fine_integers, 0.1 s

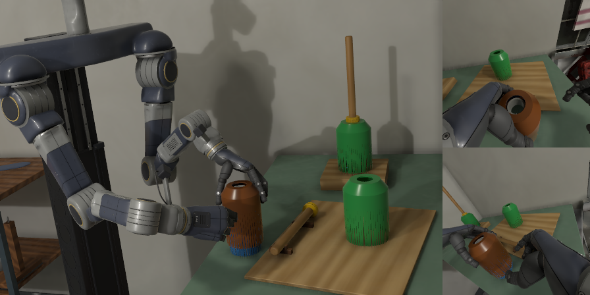R 513 -10 941, -48 71 -52, 83 55 0, 30, tips 15 16 125, 15 78 125, 6 44 74, -10 40 66, -21 39 60. L 469 116 940, 29 -36 -89, -78 -63 0, 96, tips 16 10 123, 21 -105 124, 4 -98 125, -13 -96 122, -27 -97 106. Base. Camera 1451 -879 1491, -69 67 -28, 71 69 -11
51303,-974,94111,-10249,-19111,-5768,2976,1497,1590,12454,1544,7771,12545,615,4361,7431,-975,4014,6624,-2142,3935,5963,46870,11607,94020,25896,-12339,6256,9600,1604,1040,12253,2073,-10510,12426,411,-9828,12532,-1261,-9565,12167,-2738,-9679,10621,0,0,0

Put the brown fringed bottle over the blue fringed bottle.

51294,-963,94110,-10254,-19115,-5762,2967,1513,1606,12469,1546,7791,12547,615,4319,7435,-981,3948,6621,-2125,3943,5965,46880,11606,94014,25907,-12352,6244,8209,1311,252,12352,2128,-8944,12838,463,-8602,12522,-1258,-9599,12139,-2728,-9679,10625,6,1,-2
